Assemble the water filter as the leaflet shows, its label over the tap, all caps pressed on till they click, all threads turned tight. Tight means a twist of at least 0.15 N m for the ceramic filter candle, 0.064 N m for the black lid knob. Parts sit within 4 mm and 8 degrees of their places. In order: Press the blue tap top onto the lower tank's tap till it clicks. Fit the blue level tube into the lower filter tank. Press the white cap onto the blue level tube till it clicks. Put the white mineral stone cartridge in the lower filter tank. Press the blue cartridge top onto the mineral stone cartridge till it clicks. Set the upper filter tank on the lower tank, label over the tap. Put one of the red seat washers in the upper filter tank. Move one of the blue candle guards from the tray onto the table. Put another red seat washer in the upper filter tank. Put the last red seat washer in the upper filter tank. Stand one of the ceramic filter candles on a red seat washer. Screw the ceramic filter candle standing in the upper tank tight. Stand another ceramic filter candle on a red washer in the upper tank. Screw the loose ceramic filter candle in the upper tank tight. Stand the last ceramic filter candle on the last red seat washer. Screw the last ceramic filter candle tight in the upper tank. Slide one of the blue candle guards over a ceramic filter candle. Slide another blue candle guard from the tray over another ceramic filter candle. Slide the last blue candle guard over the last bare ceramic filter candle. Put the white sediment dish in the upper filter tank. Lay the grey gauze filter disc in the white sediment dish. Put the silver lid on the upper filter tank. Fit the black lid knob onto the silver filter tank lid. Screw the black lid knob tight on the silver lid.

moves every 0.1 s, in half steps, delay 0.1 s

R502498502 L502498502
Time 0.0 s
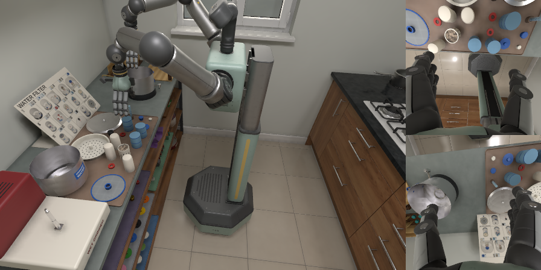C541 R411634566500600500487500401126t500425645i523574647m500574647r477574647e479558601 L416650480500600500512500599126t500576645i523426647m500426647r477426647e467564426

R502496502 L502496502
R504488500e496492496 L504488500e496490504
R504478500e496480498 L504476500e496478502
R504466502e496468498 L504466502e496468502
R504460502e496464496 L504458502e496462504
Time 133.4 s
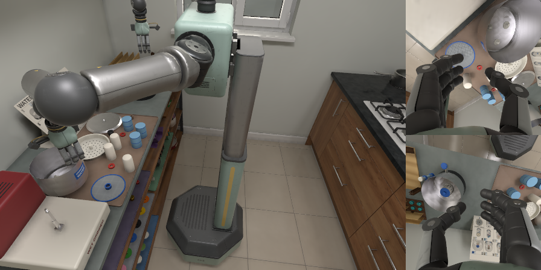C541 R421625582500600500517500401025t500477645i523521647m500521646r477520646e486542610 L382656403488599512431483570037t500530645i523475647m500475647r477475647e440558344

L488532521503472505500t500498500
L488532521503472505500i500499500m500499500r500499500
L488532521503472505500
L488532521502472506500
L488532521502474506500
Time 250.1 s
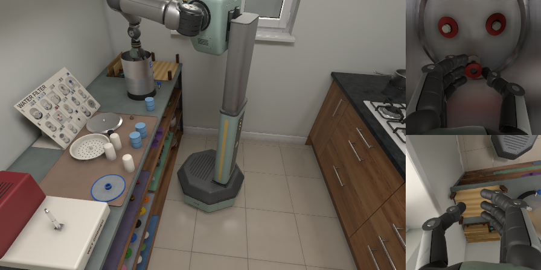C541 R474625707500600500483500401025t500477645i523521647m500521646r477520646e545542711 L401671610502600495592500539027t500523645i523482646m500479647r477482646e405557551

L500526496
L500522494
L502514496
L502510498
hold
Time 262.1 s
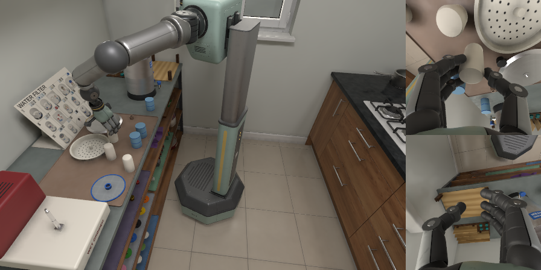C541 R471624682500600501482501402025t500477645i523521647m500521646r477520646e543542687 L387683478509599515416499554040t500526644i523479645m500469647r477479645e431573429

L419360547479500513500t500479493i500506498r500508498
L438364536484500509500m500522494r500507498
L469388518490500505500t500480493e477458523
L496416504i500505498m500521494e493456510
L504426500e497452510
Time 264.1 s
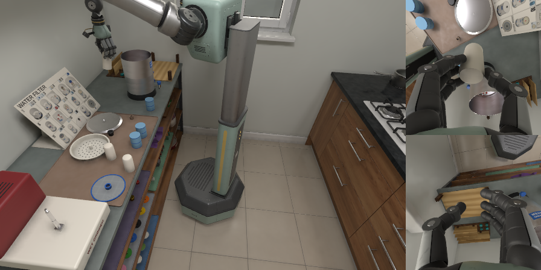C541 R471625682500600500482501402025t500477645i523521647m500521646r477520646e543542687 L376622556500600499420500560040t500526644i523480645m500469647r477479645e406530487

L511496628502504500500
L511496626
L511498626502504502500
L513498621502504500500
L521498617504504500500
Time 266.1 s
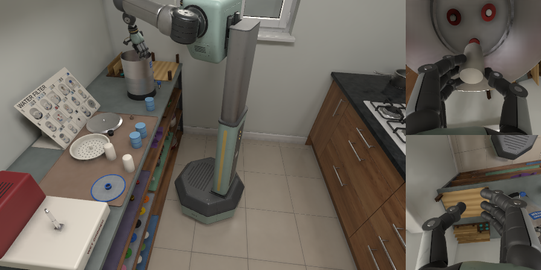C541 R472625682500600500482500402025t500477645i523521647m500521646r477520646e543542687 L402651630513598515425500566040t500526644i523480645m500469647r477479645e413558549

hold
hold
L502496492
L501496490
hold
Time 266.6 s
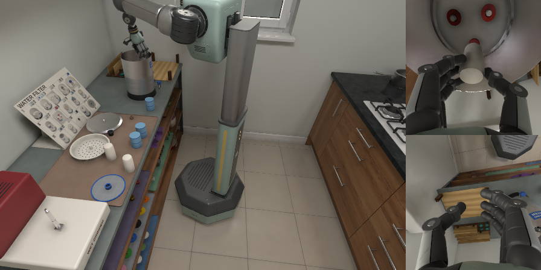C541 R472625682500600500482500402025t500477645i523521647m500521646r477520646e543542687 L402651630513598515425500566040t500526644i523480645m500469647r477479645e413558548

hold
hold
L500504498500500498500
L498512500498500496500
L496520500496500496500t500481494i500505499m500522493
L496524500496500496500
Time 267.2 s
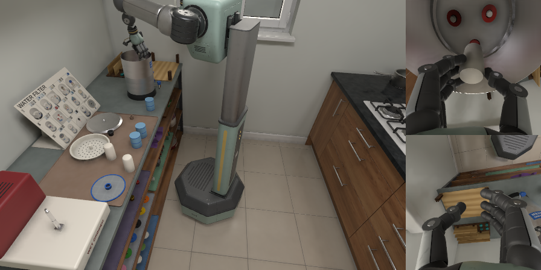C541 R472625682500600500482500402025t500477645i523521647m500521646r477520646e543542687 L401653630514598515425501566040t500526644i523480645m500469647r477479645e413559549

L498522500
L502516496
L502510494
L502506494
hold
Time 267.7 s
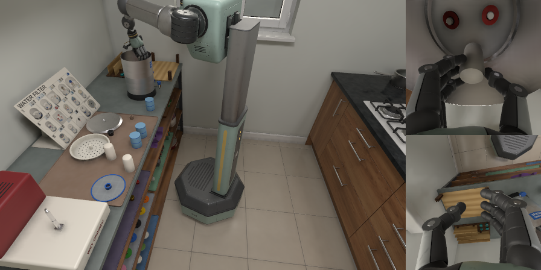C541 R472625682500600500482500402025t500477645i523521647m500521646r477520646e543542687 L401659630516598513425504566040t500527644i523480645m500470647r477479645e416563553

hold
hold
Lt500490498i500502500m500511498r500503500
Lt500501500i500501500m500501500r500501500
Li500499500m500499500r500499500
Lt500501500
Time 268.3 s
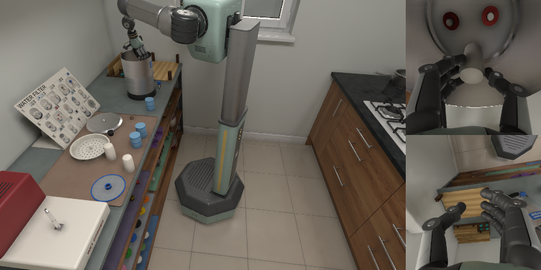C541 R472625682500600500482500402025t500477645i523521647m500521646r477520646e543542687 L401659630516598513425504566043t500528645i523479645m500468647r477478646e415563553

Li500499500m500499500r500499500
Lt500501500i500498500r500499500
Lt500505500i500494500m500496500r500494500
Lt500507500i500489500m500495499r500490500
L502498496t500505500i500488501m500496500r500490501
Li500493501m500499500r500494501
L502488496i500498501m500502500r500498501
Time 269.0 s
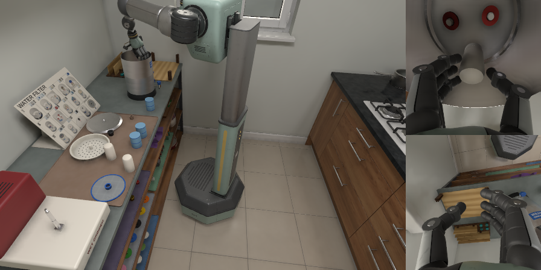C541 R472625682500600500482500402025t500477645i523521647m500521646r477520646e543542687 L401659631516598513425504566053t500534644i523470646m500463647r477470646e416564553

L502472496m500503500
L502454496500496500500m500504500
L502438494500488500500
L504446494498464502500t500497500i500503500m500503500r500503500e495472488
L506474494496430504500t500494500i500507500m500505500r500507500e489494485
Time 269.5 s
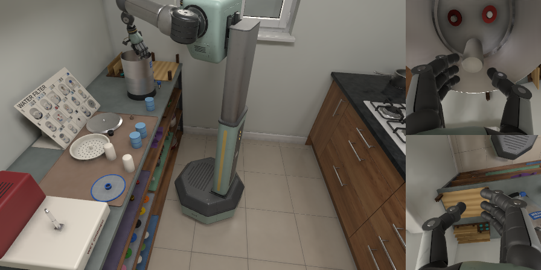C541 R472625682500600500482500402025t500477645i523521647m500521646r477520646e543542687 L400650631515598514422504562050t500534644i523468647m500466647r477468647e415558551

L504492496494406504500t500490500i500510500m500508500r500510500e487514485
L504500496494398502500t500489500i500511500m500511500r500512500e496518498
L504500498494396500500t500489500i500512500m500512500r500512500
L506498498494398500500t500489500i500512500m500512500r500512500e513500517
L506496498494396500500t500490501i500505500m500511500r500505500e524488529
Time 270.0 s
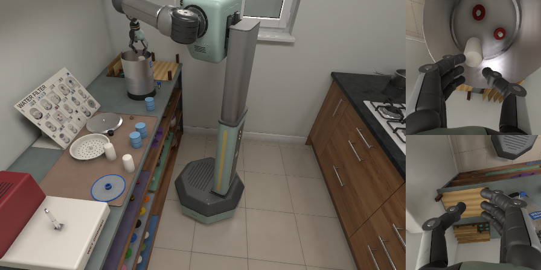C541 R471625682500600500482500402025t500477645i523521647m500521646r477520646e543542687 L401647630500599515401503484029t500524645i523480647m500477647r477480647e412559548

L504496498496398498500t500496501i500505500m500506500r500505500e528486534
L504498498496396496500t500495500i500503500m500505500e534486540
L502496496496396496500t500497498i500503499m500502499r500504499e536488540
L502496496498396496500t500490496i500506498m500506498r500506498e534498538
L500498496498396496500t500498499i500501499m500502499r500501499e532506534
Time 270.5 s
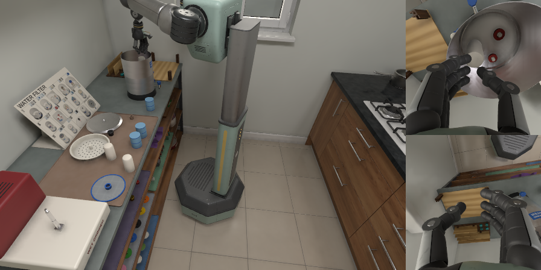C541 R472625682500600500482500402025t500477645i523521647m500521646r477520646e543542687 L401647631493600505459502409010t500515645i523488647m500488647r477488647e419555556

L500496498500396494500t500494498i500503499m500503499r500503499e530504530
L502496498502398494500t500503502i500498501m500498501r500498501e523508525
L502496496502398494500r500498501e517506517
L504498494504398494500e509508510
L502504494504416496500
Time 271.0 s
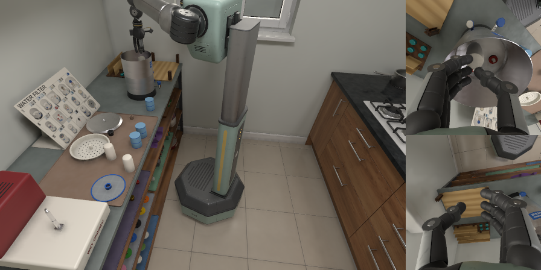C541 R472625682500600500482500402025t500477645i523521647m500521646r477520646e543542687 L401646631497600499553501415004t500511644i523489646m500490646r477490646e425555561

L502518494502444498500
L502526496500472500500
L502528496
L504522496502498500500
L504514496
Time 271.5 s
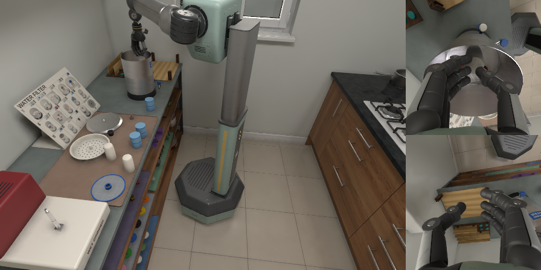C541 R471625682500600500482500402025t500477645i523521647m500521646r477520646e543542686 L401651631500600499586500448007t500513645i523489646m500489647r477489646e424561562

L504510494500516500500
L504510496500544500500
L502510496498574500500
L502510496498596500500
L502510496500608500500m500499501
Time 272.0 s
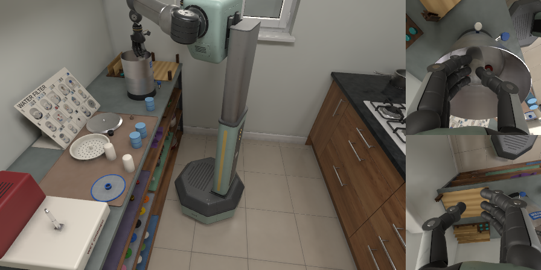C541 R472625682500600500482500402025t500477645i523521647m500521646r477520646e543542686 L401652631499600500567500425007t500513645i523489646m500489646r477489646e424560562

L502510496500616498500e508478504
L500510496500618498500e515478509
L500510496498614500500m500498502e513490509
L500510496500612500500t500500501e506500506
L500510496500610500500e502506504
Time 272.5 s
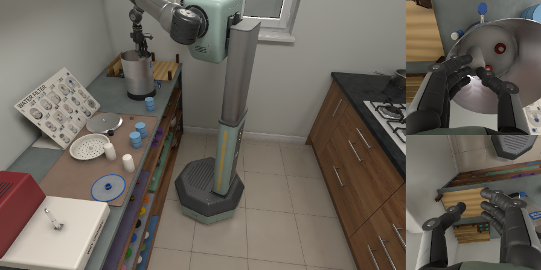C541 R472625682500600500482500402025t500477645i523521647m500521646r477520646e543542687 L402652631500600500468500405007t500514645i523489646m500490646r477489646e426553562

L500510496500614500500m500497502e502508504
L498510496500612500500e504506506
L498510498500610500500t500499500m500496502e502508504
L500510498500612500500e502512506
L502510496498614500500e502510504
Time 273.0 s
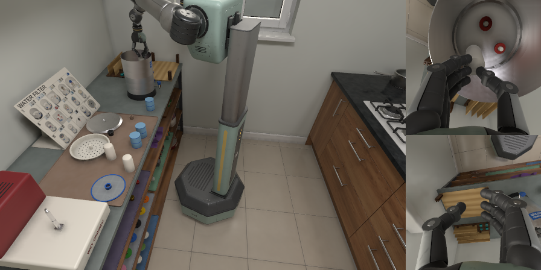C541 R472625682500600500482500402025t500477645i523521647m500521646r477520646e543542686 L402652631500600500402500479006t500514645i523489646m500490646r477489646e426552562

L502510494498610500500e504508506
L502510494500612500500m500495503e502506504
L500510494500612500500e502508504
L500508492498612500500e504508506
L498508494498612500500e502514506
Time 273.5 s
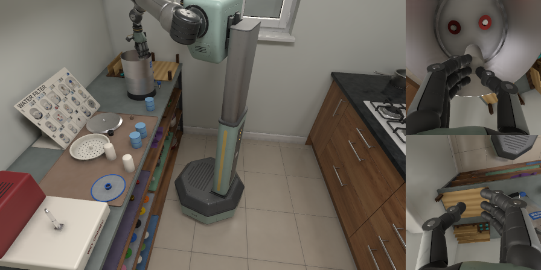C541 R472625682500600500482500402025t500477645i523521647m500521646r477520646e543542686 L402653631500600500433500575006t500513645i523489646m500490646r477489646e426552562

L498510494500612500500m500494503e500512504
L498510494500612500500e500508502
L496510494500614500500m500495503e502508504
L496510496500612500500e502508504
L496508498500612500500m500494504e500510502
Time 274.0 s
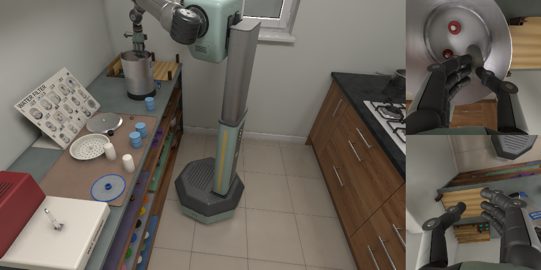C541 R472624682500600500482500402025t500477645i523521647m500521646r477520646e543542686 L402653630500600500531500595006t500513645i523489646m500489646r477489646e426552562

L498508498500604500500e500510502
L498510498500586500500m500493504e500510502
L500510500502560500500e498514502
L500510500502530500500m500492504e500512504
hold
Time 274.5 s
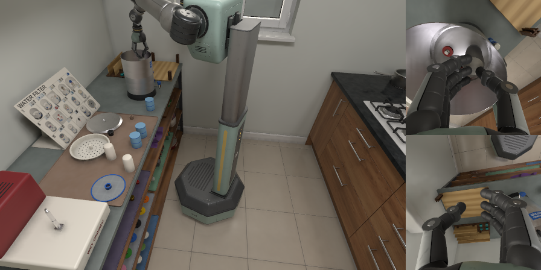C541 R472624682500600500482500402025t500477645i523521647m500521646r477520646e543542686 L402653630499600500591501541006t500513645i523489646m500490646r477489646e426553562

Lm500491504
Lt500500499
L500504500m500490504
L500494500
L500490498500486500500
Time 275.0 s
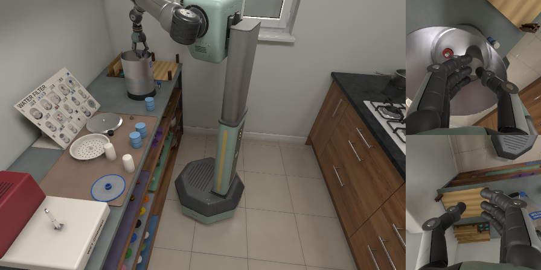C541 R472625682500600500482500402025t500477645i523521647m500521646r477520646e543542687 L402652630499600500593501538007t500513645i523489646m500489647r477489646e426552562

L502492496500458500500m500493502
L504496494502430500500m500504498
L504496492502406500500m500507497
L504498492500394500500
L504500496500392500500
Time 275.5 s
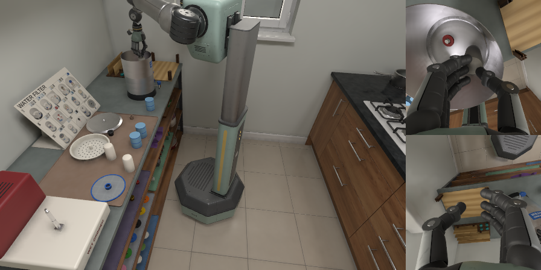C541 R472625682500600500482500402025t500477645i523521647m500521646r477520646e543542687 L401651630500600500554500584010t500513644i523489646m500486648r477489646e424555561

L502500496500390500500
L502500496500388500500e502516506
L502498496500390502500e504506506
L504498496500392502500e506506508
L504498494500390500500e506506508
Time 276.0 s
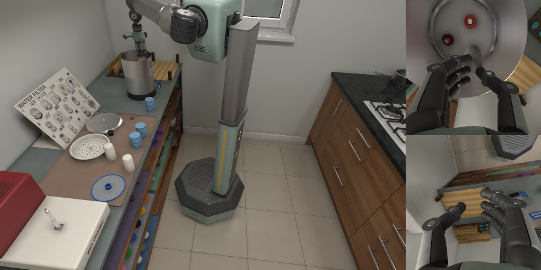C541 R472625682500600500482500402025t500477645i523521647m500521646r477520646e543542687 L401651631499600500454500589008t500513644i523489646m500488647r477489646e423560561

L504498496500388500500e506504508
L502500496500390500500e508498508
L502500496500390500500
L502498496500388502500e504504506
L504498496502388502500e504500504
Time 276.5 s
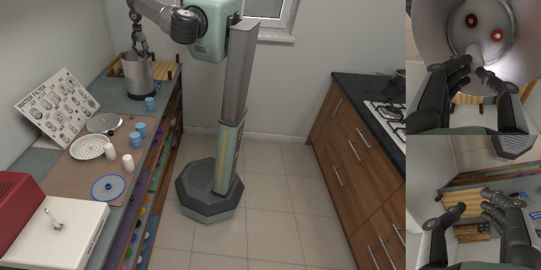C541 R472625682500600500482500402025t500477645i523521647m500521646r477520646e543542686 L402651631500600500400500503008t500513644i523489646m500488647r477489646e424560561

L502498496502390502500e506500506
L502500494500390500500e506506508
L502498494500390500500e506508508
L502498496500390500500e506506508
L502498496502390500500e508506508
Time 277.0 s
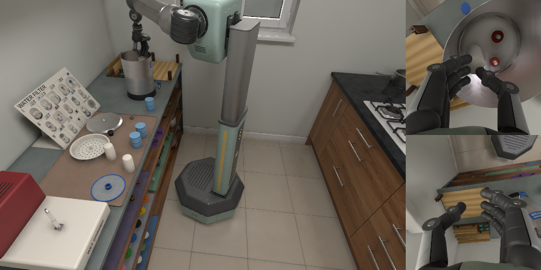C541 R472625682500600500482500402025t500477645i523521647m500521646r477520646e543542686 L402651631500600500448500415008t500513644i523489646m500488647r477489646e424559561

L502498496502388502500e506502506
L502498494500390502500
L502498494500388500500e509510510
L502500496502400500500e506498506
L502498496502418502500
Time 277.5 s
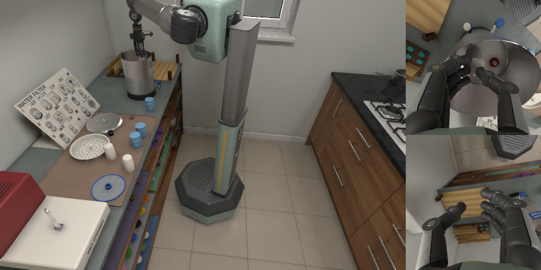C541 R471625682500600500482500402025t500477645i523521647m500521646r477520646e543542686 L401651631500600500548500412008t500513644i523489646m500488647r477489646e424560562

L502500494500442500500
L502506494500474500500
L502510496
L504510496
L504510494500516498500t500500501
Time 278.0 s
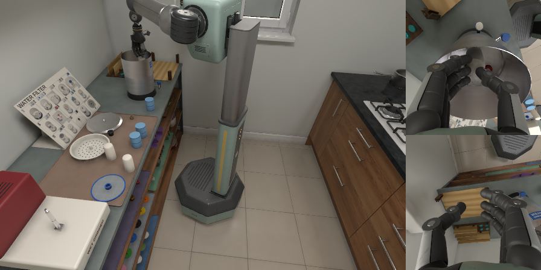C541 R472625682500600500482500402025t500477645i523521647m500521646r477520646e543542686 L401653631499600500575501434007t500513644i523489646m500489646r477489646e424562562

L504510494500544498500
L504510496500574500500
L504510496500596500500
L504510496498610498500t500501501
L502510496498616498500
